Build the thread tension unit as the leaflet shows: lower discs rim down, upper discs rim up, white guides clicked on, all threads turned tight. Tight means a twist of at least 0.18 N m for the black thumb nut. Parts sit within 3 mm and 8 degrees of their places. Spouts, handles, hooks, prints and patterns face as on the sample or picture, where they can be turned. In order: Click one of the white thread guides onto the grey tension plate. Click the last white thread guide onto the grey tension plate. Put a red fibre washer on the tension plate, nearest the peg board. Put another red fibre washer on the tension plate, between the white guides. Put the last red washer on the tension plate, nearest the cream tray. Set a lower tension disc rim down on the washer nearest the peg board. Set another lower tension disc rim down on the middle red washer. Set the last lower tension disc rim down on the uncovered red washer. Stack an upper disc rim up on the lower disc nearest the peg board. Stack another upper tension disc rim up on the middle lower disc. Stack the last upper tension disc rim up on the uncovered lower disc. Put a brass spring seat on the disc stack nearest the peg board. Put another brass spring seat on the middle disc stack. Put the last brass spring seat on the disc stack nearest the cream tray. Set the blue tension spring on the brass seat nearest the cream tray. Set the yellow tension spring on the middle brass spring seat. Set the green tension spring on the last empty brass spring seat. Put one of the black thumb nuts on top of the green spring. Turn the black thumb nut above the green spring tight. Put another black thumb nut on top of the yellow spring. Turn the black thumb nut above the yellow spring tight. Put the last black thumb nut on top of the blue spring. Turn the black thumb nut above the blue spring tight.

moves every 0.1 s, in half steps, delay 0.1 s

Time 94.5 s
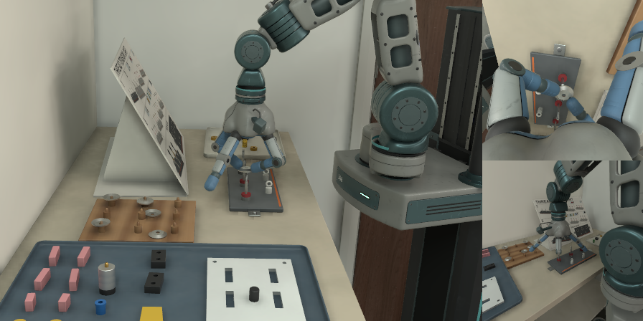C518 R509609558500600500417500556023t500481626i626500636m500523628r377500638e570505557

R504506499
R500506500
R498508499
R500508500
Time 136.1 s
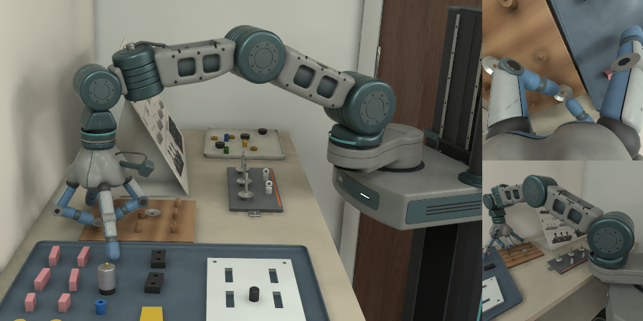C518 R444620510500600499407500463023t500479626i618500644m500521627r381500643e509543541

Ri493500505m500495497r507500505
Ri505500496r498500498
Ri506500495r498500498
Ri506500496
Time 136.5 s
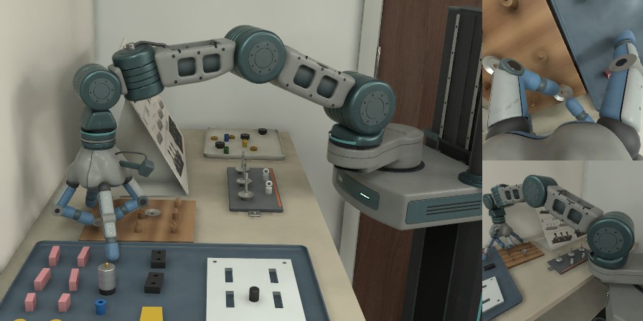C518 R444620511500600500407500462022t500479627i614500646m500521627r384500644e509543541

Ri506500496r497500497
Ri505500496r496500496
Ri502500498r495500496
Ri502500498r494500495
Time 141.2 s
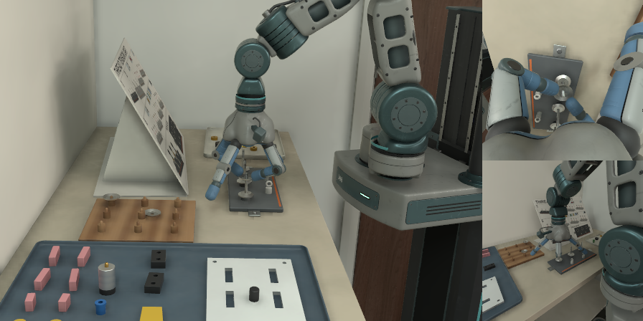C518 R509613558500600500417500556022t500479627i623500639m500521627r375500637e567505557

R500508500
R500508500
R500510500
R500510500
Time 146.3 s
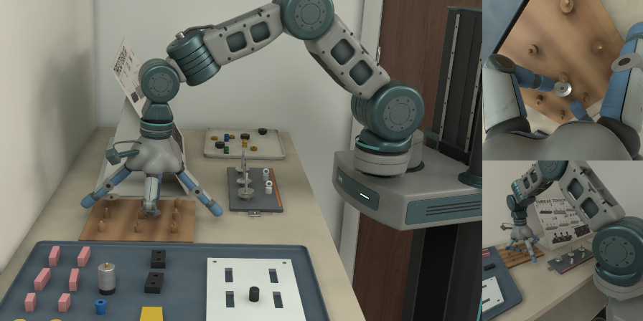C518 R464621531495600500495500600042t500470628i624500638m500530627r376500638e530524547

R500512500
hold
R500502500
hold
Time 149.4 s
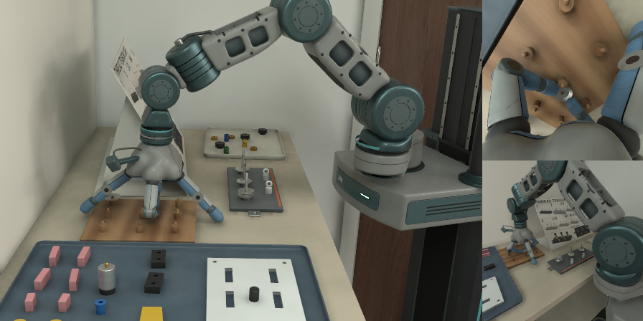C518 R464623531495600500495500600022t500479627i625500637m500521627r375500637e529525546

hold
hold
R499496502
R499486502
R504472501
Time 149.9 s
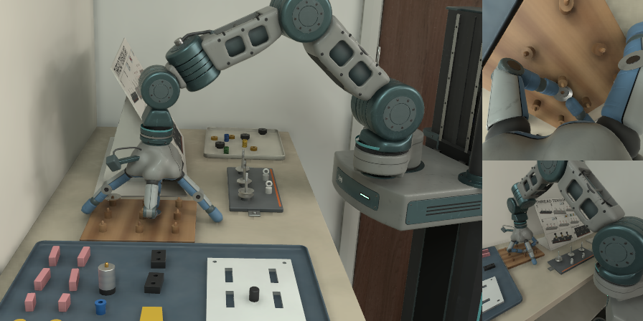C518 R464623531495600500495500600022t500479627i623500638m500521627r376500638e529525546

R508462503
R518460509
R526462511
R537468515
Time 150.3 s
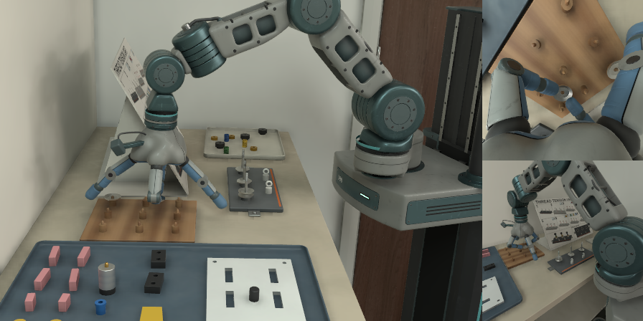C518 R467615532495600500495500600022t500479627i623500638m500521627r376500638e533521547

R546476519
R555482524
R563488527500502500500
R576492531500506500500
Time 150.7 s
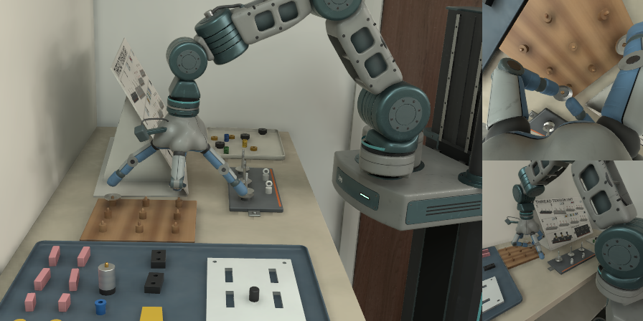C518 R477610536494600500495500600022t500479627i623500638m500521627r376500638e543515550

R589494536501512498500
R598494541499520496500
R597494543499526496500
R584494538501528496500
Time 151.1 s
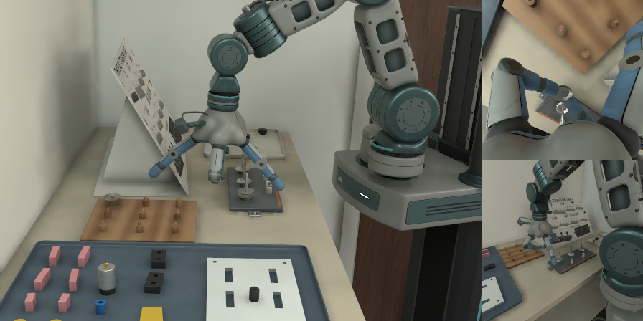C518 R496609544495600499506501600022t500479627i623500638m500521627r376500638e559508553

R569494533501524496500
R545492533499518496500
R524488538499516496500
R506488560501520496500
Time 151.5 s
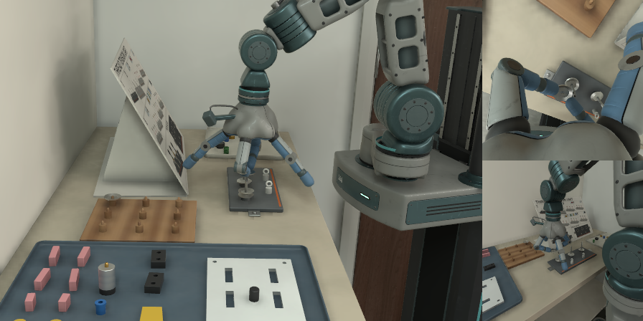C518 R509608551496600500520501598022t500479627i623500638m500521627r376500638e572505555

R498492578501522496500
R494494589499524496500
R492496588499524496500
R492502569501516498500
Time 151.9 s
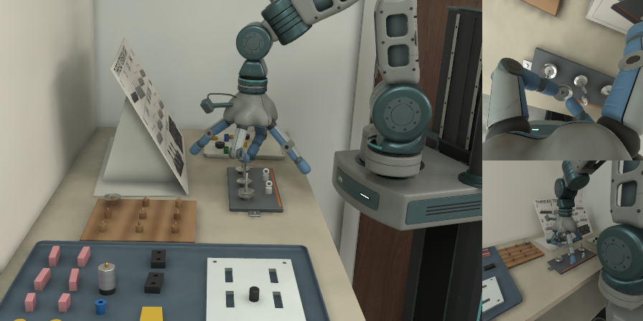C518 R509606568499600500538501593022t500479627i623500638m500521627r376500638e572504558

R496508547500508500500
R499512527
R498514512
R499510504
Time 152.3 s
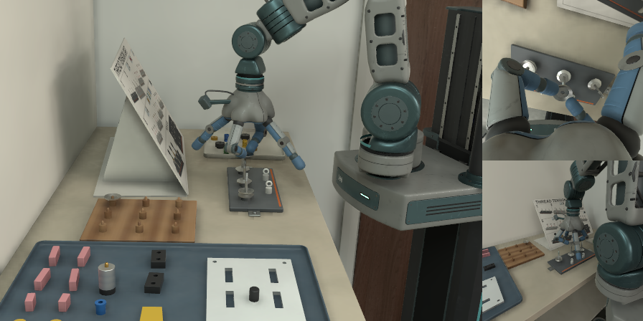C518 R508607578500600499543501590022t500479627i623500638m500521627r376500638e568504561

R500504500
hold
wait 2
R500502500
R500504500
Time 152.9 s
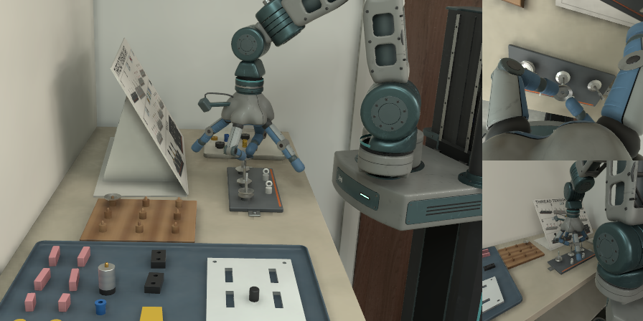C518 R508608578500600500543500590022t500479627i623500638m500521627r376500638e567504561

R500506500
R500506500
R500506500
R500506500
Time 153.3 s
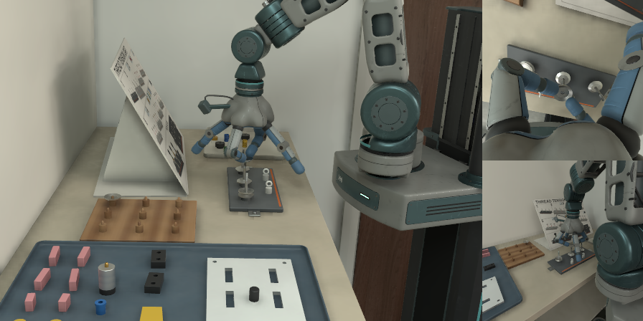C518 R508610578500600500543500590022t500479627i623500638m500520627r376500638e566504562

R500508500
R500510500
R500512500
R500512500
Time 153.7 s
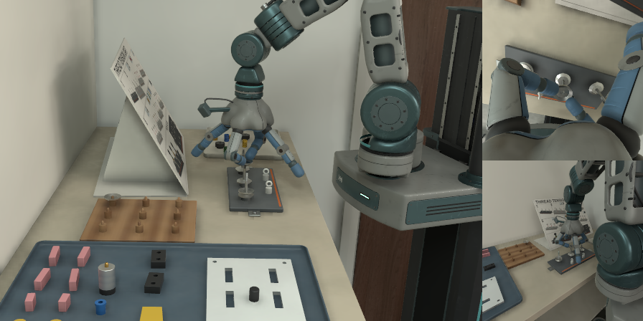C518 R508612578500600500543500590022t500479627i623500638m500520627r376500638e565505562

R500512500
R500510500
R500510500
R500508500e498508499
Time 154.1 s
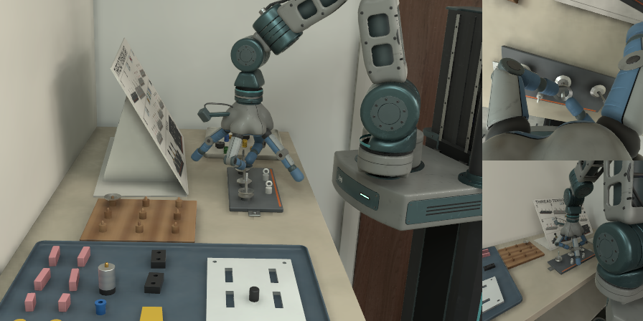C518 R508614578500600500543500590022t500479627i623500638m500520627r376500638e564505562

R500508500e498508499
R500508500e495504502
R500510500e493502502
R500512500e493504502
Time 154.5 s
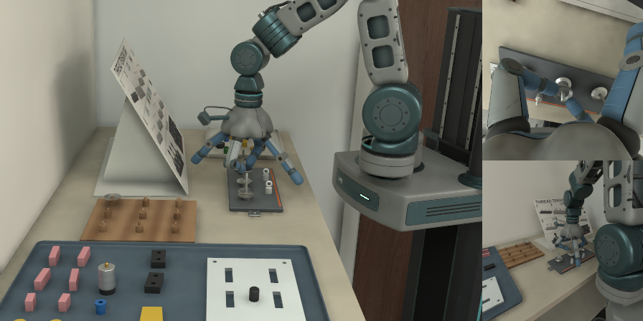C518 R508616578500600500543500590022t500479627i623500638m500520627r376500638e563506562

R500512500
R500512500
R500512500
R500510500
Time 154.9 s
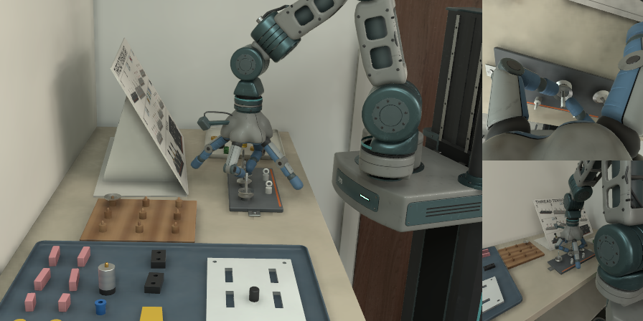C518 R508619578500600500543500590022t500479627i623500638m500520627r376500638e561507563

R500510500
R500508500
R500506500
hold
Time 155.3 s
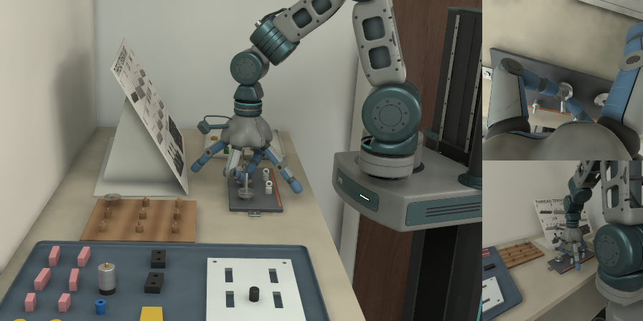C518 R508621578500600500543500590022t500479627i623500638m500520627r376500638e560507563

hold
R500500500t500501499i499500501m500498499
Rt500500501i500500501m500500501
R500498500t500498500i500500499m500502500
Rt500495500i500500499m500505500
R500498500t500493500i500500499m500507500
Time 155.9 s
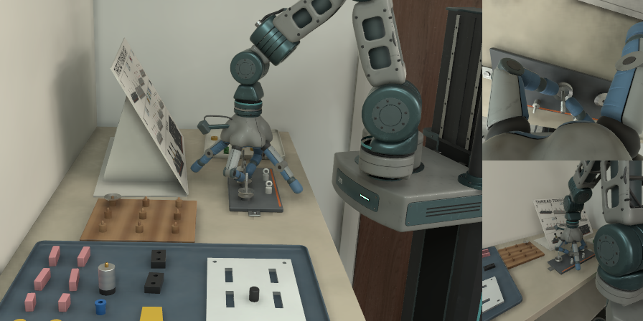C518 R508620578500600500543500590023t500479627i623500639m500521627r376500638e560507563

R500494500t500495500i501500500
R500482500i500500501
R500470500i500500501
R500458500i501500499
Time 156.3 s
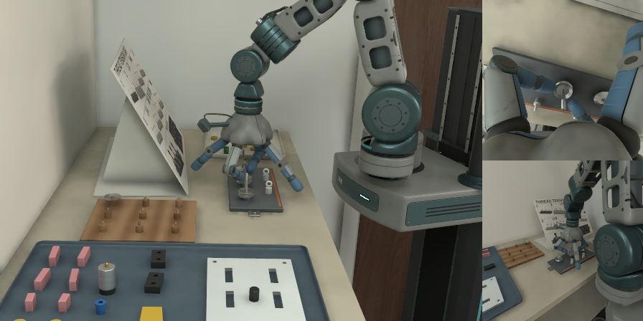C518 R508619577500600500543500590036t500472627i623500639m500527627r376500638e561507563

R499454496
R499458480501500498500
R499468461
R498476440
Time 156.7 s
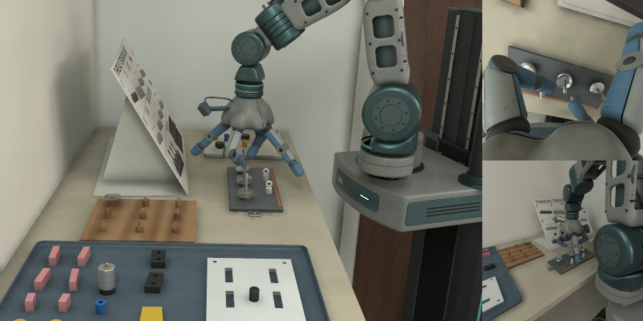C518 R508610576500600500543500590036t500472627i624500638m500528627r376500638e567505561

R497480425
R496482409499502502500
R496484397499504502500
R496484392499504502500
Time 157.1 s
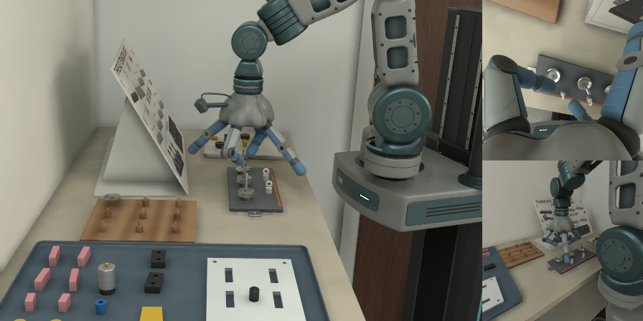C518 R507605560499600500544500590036t500472627i624500638m500528627r376500638e571505557

R493486395500504500500
R489484405500504500500
R488484415499504502500e489508471
R485482429
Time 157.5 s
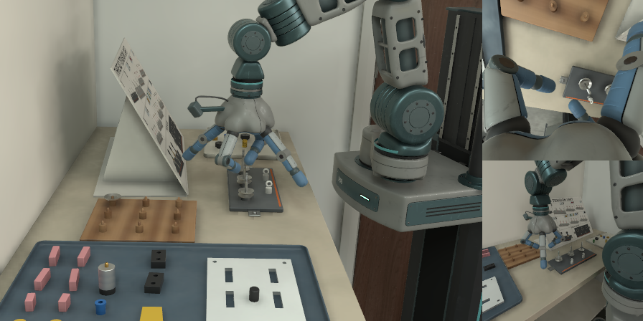C518 R506601538499600501547499588036t500472627i624500638m500528627r376500638e570506553

R483482441499502502500
R474482459
R469482474500502500500
R460484488
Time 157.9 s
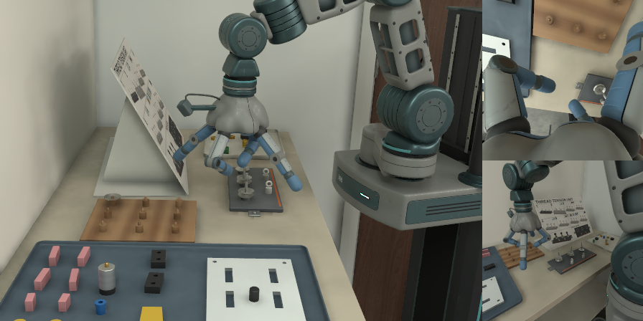C518 R502598525498600502548499588036t500472627i624500638m500528627r376500638e567508548

R447486494499502502500
R435486502
R426486510499504502500
R413486518
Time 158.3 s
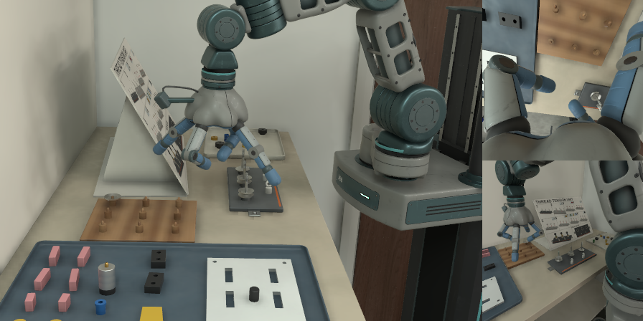C518 R491594523498600502550500587036t500472627i624500638m500528627r376500638e558510546

R402486525499504502500
R396486529499504502500
R396488529501504503500
R406490526501504503500
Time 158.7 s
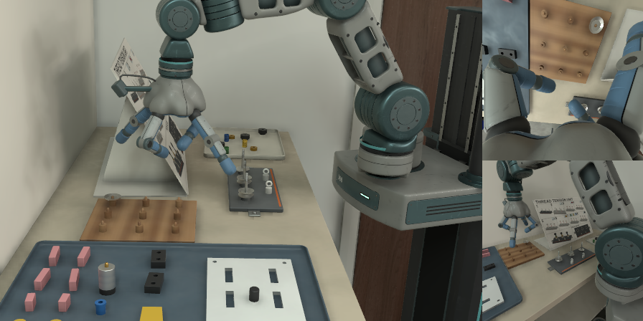C518 R471591528497600502552500585036t500472627i624500638m500528627r376500638e542515547

R417494524499504502500
R433500521
R443508518499502502500
R453518513501502503500
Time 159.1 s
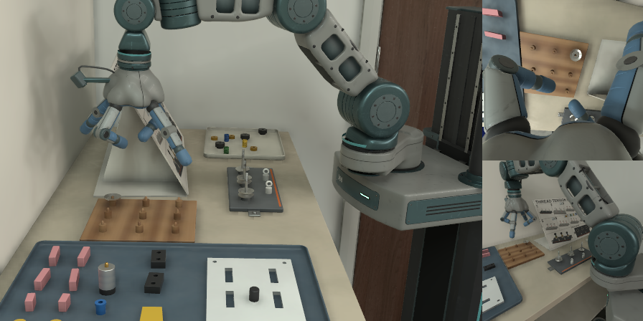C518 R453590533497600502554500584036t500472627i624500638m500528627r376500638e525522549

R462524510
R472532507
R481540506
R490552505500502500500
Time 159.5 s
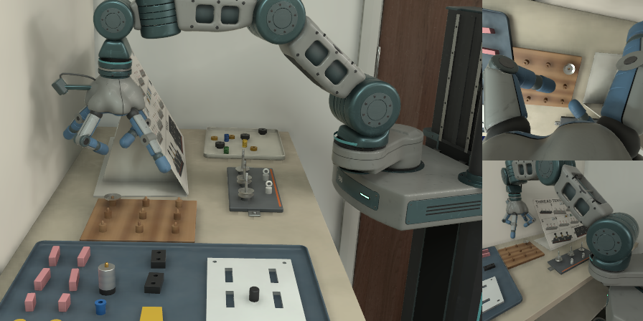C518 R445595536496600503555500583036t500472627i624500638m500528627r376500638e517527550

R496556501
R498546499499500502500
R500532500
R502516501
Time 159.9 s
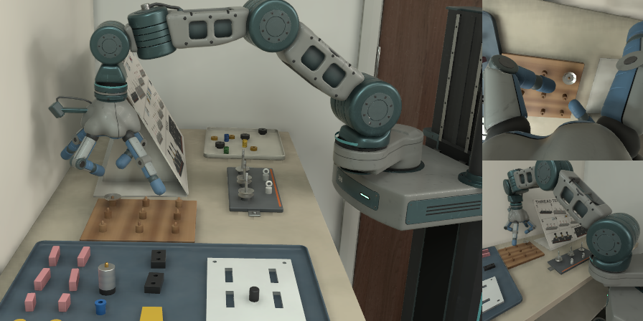C518 R443606536496600503556500583036t500472627i624500638m500528627r376500638e515530550

hold
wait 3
R500500500
R499502504
R500506506500502500500
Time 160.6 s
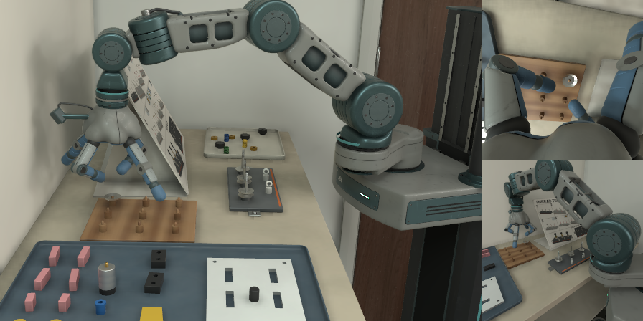C518 R443608536495600503556500583036t500472627i624500638m500528627r376500638e516530550

R499508510e500508500
R499508508
R501506509500502500500
R500508511
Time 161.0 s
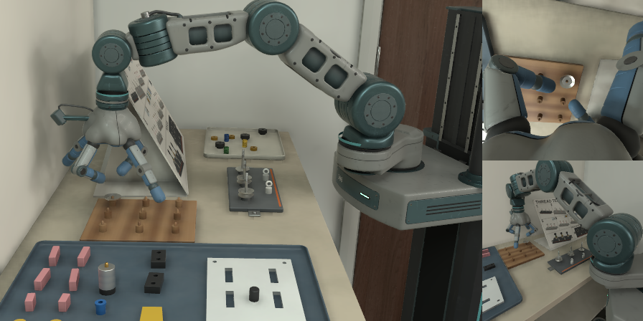C518 R443609538495600503557500582036t500472627i624500638m500528627r376500638e516532550

R499508508
R501510504
R501510504500502500500
R499510504
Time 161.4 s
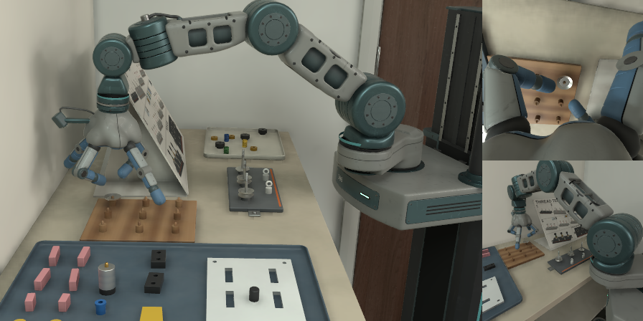C518 R443611539496600503557500582036t500472627i624500638m500528627r376500638e516532551

R499512504
R499512502
R501510503
R501510504500502500500
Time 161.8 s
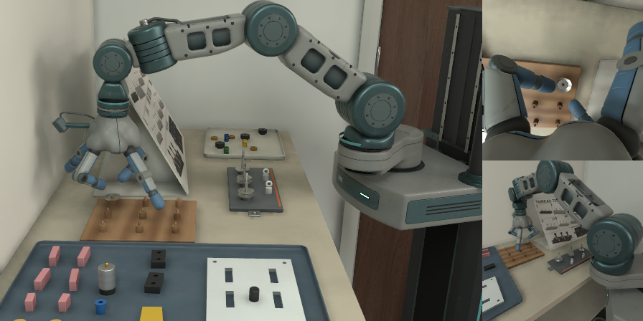C518 R443614540496600503558500581036t500472627i624500638m500528627r376500638e515532551

R501512504
R499512502
R499510502
R500510500
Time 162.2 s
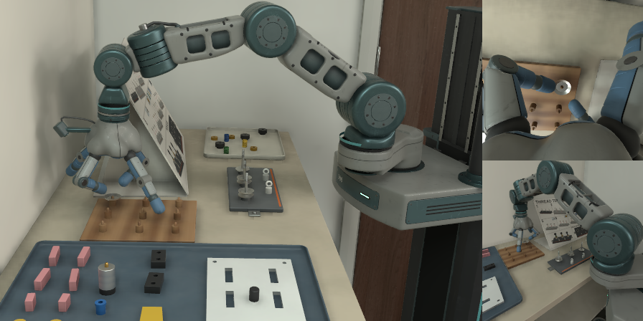C518 R443616541496600503559500581036t500472627i624500638m500528627r376500638e515533551

R500512500
R500512500
R500512500
R500510500
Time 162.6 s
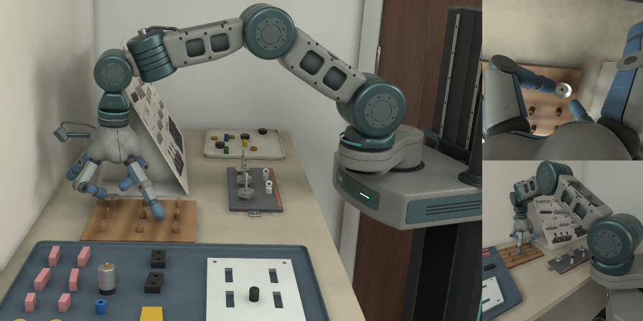C518 R443618541496600503559500581036t500472627i624500638m500528627r376500638e514534551

R500508500
R500506500
hold
hold
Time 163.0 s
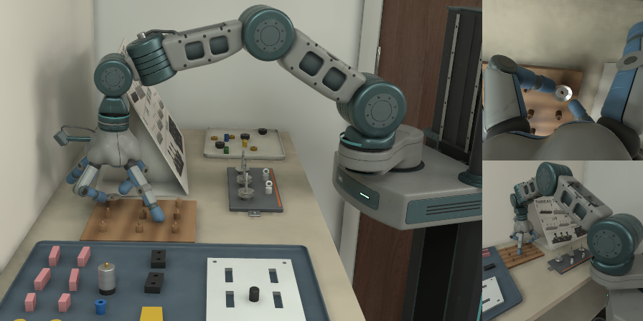C518 R443620541496600503559500581036t500472627i624500638m500528627r376500638e514535551

Rr501500501
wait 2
Rt500505500m500495500
hold
Rt500505500m500495500
Rt500505500m500495500
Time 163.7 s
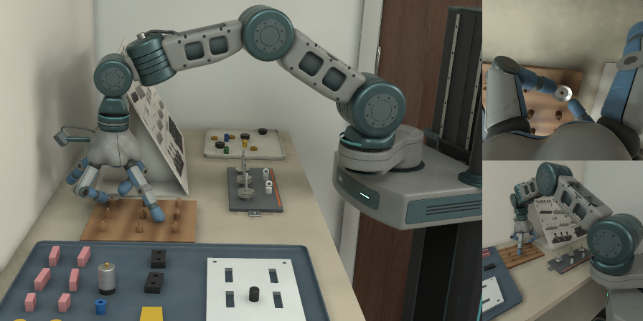C518 R443620541496600503559500581030t500476627i624500638m500525627r376500638e514535551

Rt500505500m500495500
Rt500500499i499500501m500499499
Rt500500499i497500503m500498498r505500504
Rt500500498i496500504m500498497r507500506
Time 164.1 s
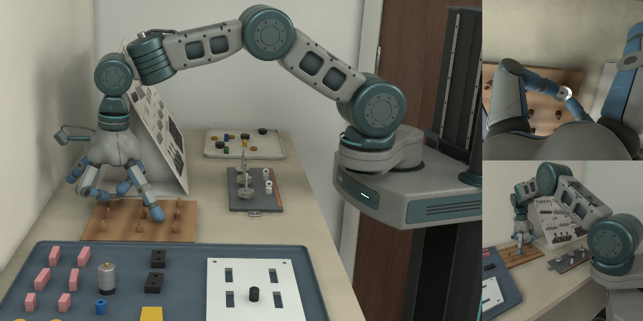C518 R443620541496600503559500581023t500479628i624500638m500521628r376500638e514534551

Rt500503499i494500505m500496498
Ri493500505r507500506
Rt500504498i493500505m500495497
Ri493500505m500494496
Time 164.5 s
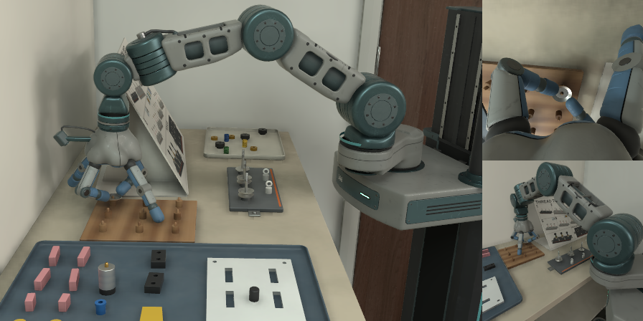C518 R443620541496600503559500581023t500479627i618500643m500521627r378500640e514535551

Rt500504497i493500505r507500505
Ri506500495r495500495
Ri506500495
Ri506500496
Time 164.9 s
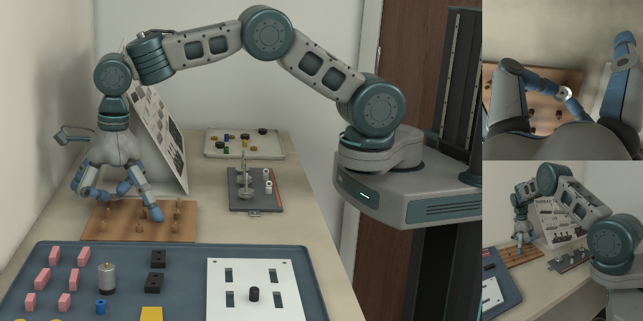C518 R443620541497600502559500581023t500479627i612500647m500521627r379500640e514535552

R500502500i506500495r499500499
Rt500503498i506500495r501500501
hold
Ri505500495r502500502
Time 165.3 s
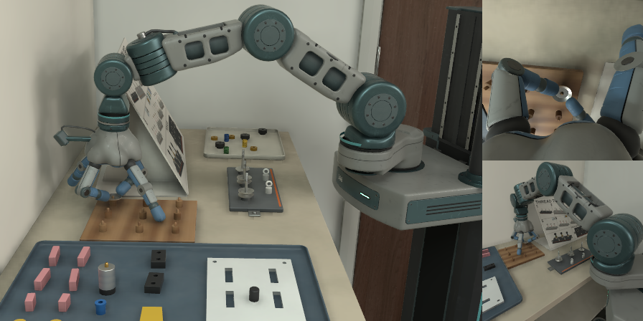C518 R443620541496600503559500581023t500479627i621500640m500521627r375500636e514534551

hold
hold
hold
R500494500
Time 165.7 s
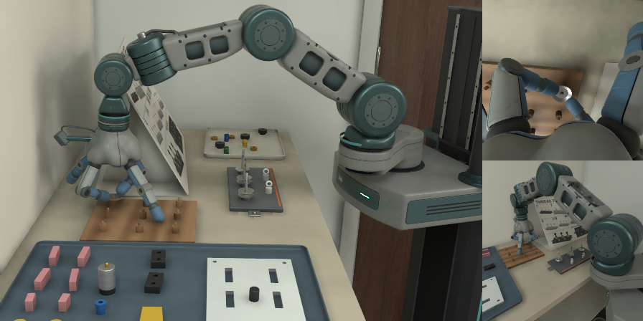C518 R443620541496600503559500581023t500479627i624500638m500521627r376500638e514534551

R500486500
R506474496
R515470488
R530472475
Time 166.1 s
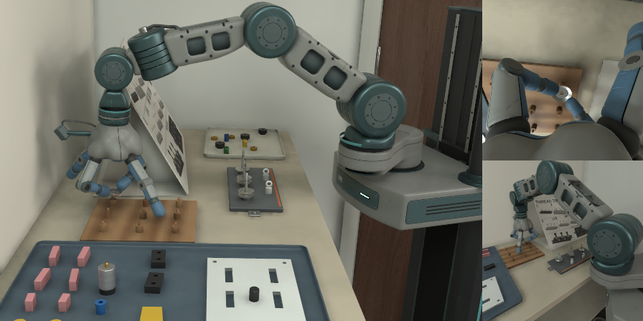C518 R444616540496600503559500581023t500479627i624500638m500521627r376500638e515533551

R546476461
R561482448
R571486438501500498500
R573488437501498498500
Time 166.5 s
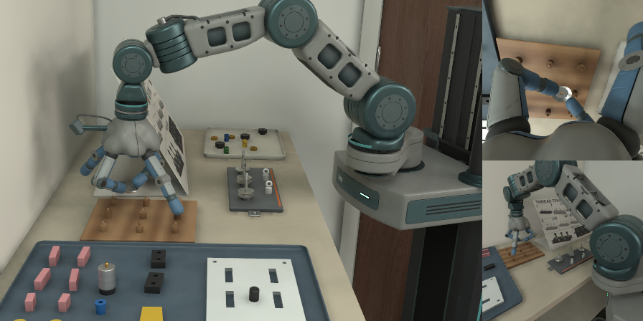C518 R453612533495600503559501581023t500479627i624500638m500521627r376500638e523528547

R570490442
R563492455
R558494463499500497500
R554492473
